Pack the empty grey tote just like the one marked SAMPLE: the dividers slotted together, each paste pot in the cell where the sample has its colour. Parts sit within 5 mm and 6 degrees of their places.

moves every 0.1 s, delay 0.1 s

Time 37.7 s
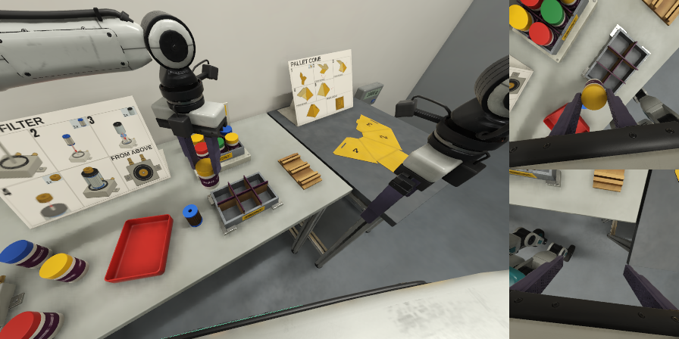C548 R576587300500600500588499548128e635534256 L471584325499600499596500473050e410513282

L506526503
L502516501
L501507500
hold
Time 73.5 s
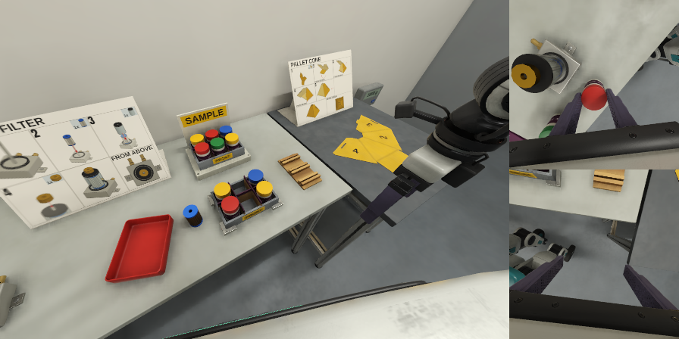C548 R576587300500600500588500548128e635534256 L360613230500600500596500472050e386539161

L500464501
L501449501e498499501
Re500502501 L505442504e495489504
L510441509500500500500e493472508
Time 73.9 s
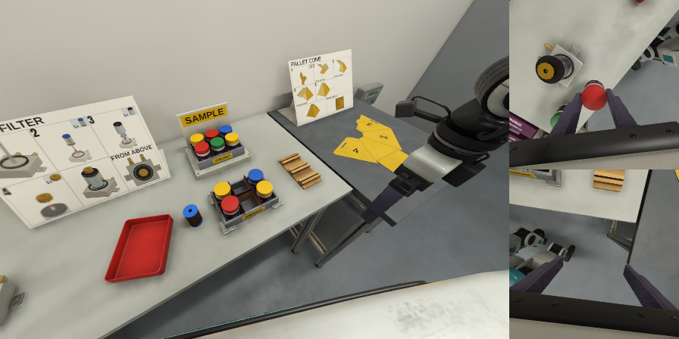C548 R576586300500600500588500548128e635534256 L360595231500600500596500472050e386537161

L521452520e491461512
L533468532e486467521
L542485541
L546496544
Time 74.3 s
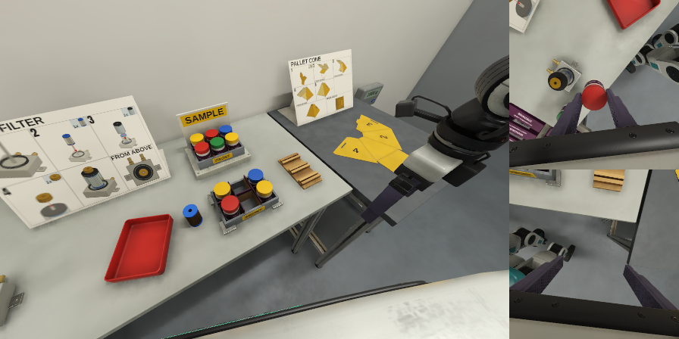C548 R576586300500600500588499548128e635534256 L371576241499600500596501472050e382524167

L547500544
L548500544
L549500543
L549500543
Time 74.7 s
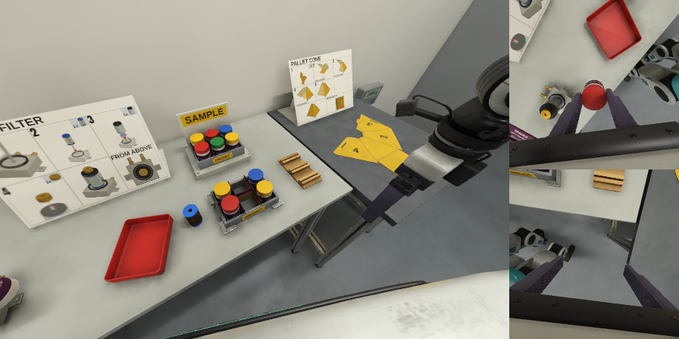C548 R576586300500600500588499548128e635534256 L392576261499600500596501472050e369527189

L549500542e492525583
L550500541e502518582
L551499540e511505577
L552500539e516490567
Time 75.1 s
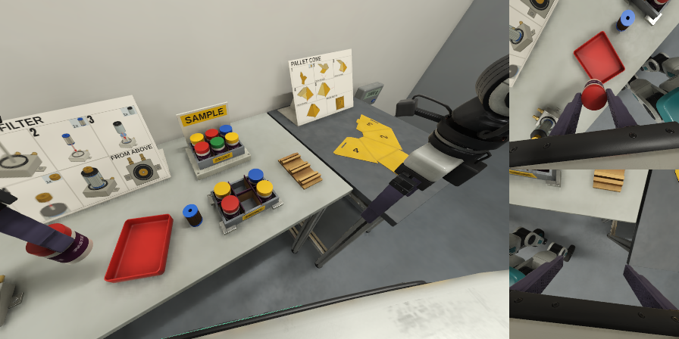C548 R576586300501600500588499548128e635534256 L414576279499600499596500472050e365537226

Re500499499 L552500538501501499500e521479558
L552500538e527472553
L551499539501500499500e531473549
L551499539
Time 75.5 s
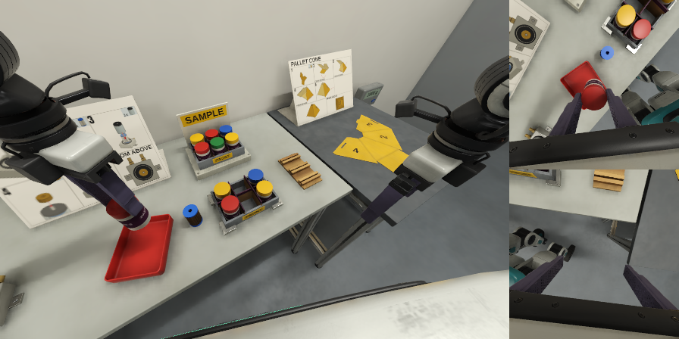C548 R576587300501600500588499548128e635534256 L437577296499600499596501472050e375530254

L552500539
L552500539
L552500539
L551500539
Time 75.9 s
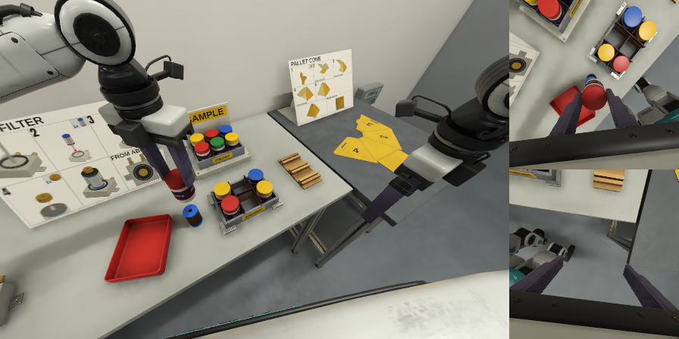C548 R576587300501600500588499548128e635534256 L459576313499600499596501472050e393525275

L551500539e552495527
L550504538e555495523
L542518532e545504516
L532533525
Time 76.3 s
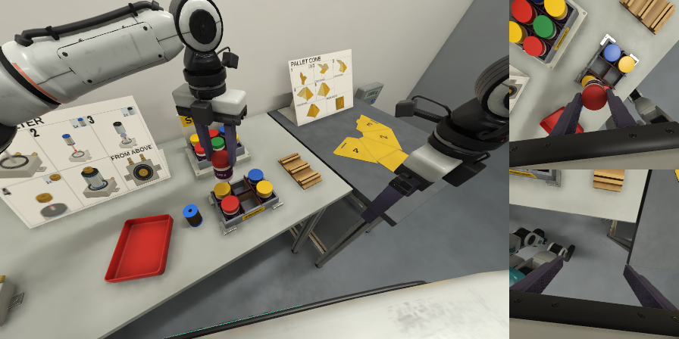C548 R576587300501600500588499548128e635534256 L481578329499600499596501472050e417523288

L517538516
L507535507
L501525502
L500515501
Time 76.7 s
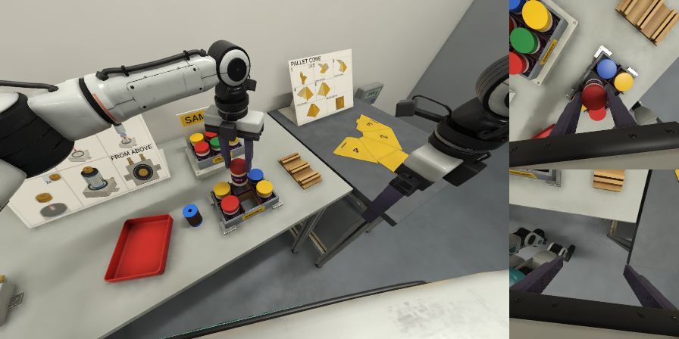C548 R576586300500600500588500548128e635534256 L488593334500600500596500472050e427530291

L500507501
hold
hold
hold
L498501500
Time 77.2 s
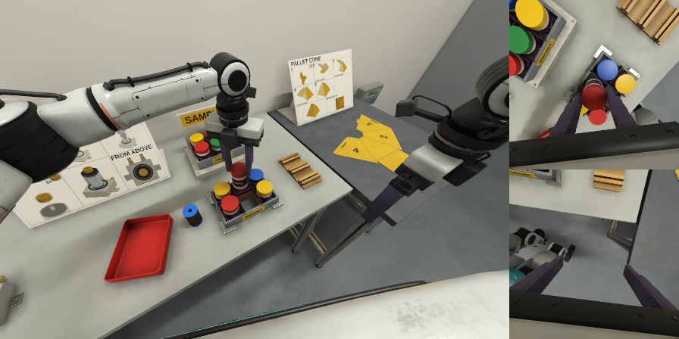C548 R576586300500600500588500548128e635534256 L488596334500600500596500472050e427533291

L497503501
L498509501
L499515500
L500522500
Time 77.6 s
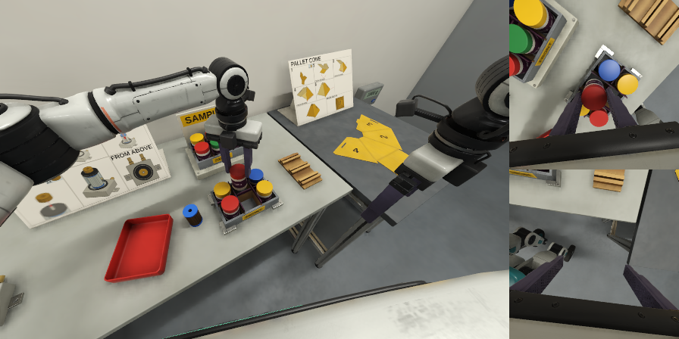C548 R576586300500600500588500548128e635534256 L488599335500600500596500472050e426534291

L500524500
L500522500e501509500
L500518500e501507500
L500512500e499504499
